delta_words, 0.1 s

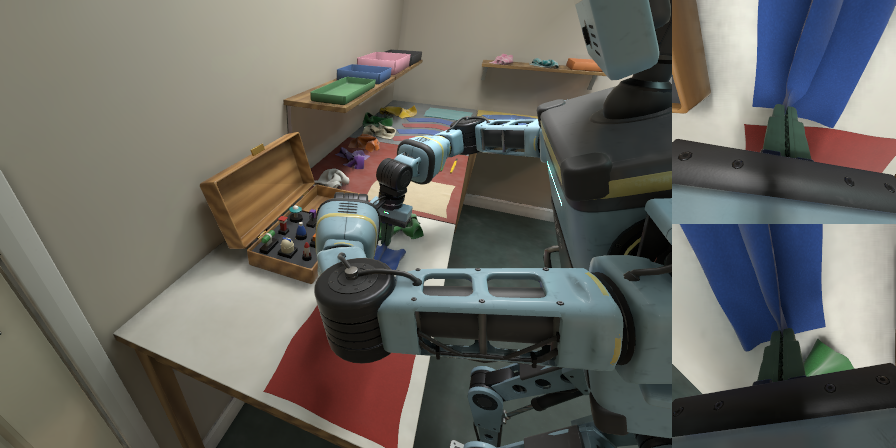R 160 558 774, 1 100 0, -87 1 50, 2. L 39 554 584, 0 100 -1, 87 -1 -49, 2. Base. Camera 1374, 1 55 84, 100 -3 0

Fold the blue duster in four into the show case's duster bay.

R left 1 down 1 away 1 tipnear 2 cw 1 tipright 3 close 1 L left 2 down 2 away 1 tipnear 2 tipright 3 close 1
